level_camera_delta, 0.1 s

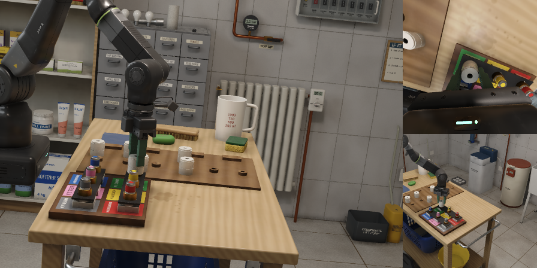R -117 506 1682, 0 100 0, 48 0 -88, 40. Base. Camera 1447, 3 24 97, 99 -10 0

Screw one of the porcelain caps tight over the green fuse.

R500500499499552500492 B500500500
